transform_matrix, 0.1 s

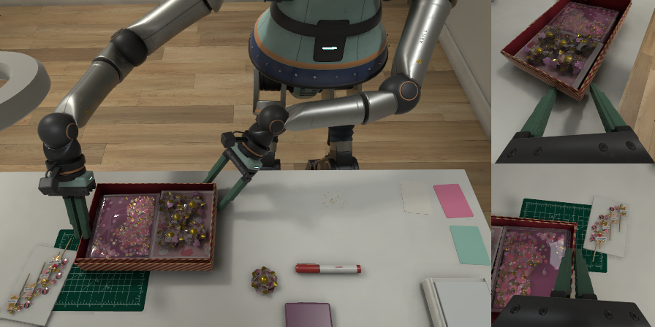R 553 -554 55, 55 0 -84, 0 -100 0, 4. L 444 -280 27, 41 -60 -68, -83 -56 0, 62. Camera 835 -185 731, -56 -2 -83, -1 100 -2
right matrix: 0.836 0.001 0.548 0.553 0.002 -1.000 -0.002 -0.554 0.548 0.003 -0.836 0.055; gripper: 0.004
left matrix: 0.385 -0.827 0.410 0.444 -0.566 -0.562 -0.603 -0.280 0.729 0.000 -0.684 0.027; gripper: 0.062

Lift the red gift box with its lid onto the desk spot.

right matrix: 0.837 0.002 0.548 0.553 0.001 -1.000 0.003 -0.552 0.548 -0.002 -0.837 0.055; gripper: 0.000
left matrix: 0.384 -0.827 0.410 0.444 -0.565 -0.562 -0.604 -0.283 0.730 0.000 -0.683 0.027
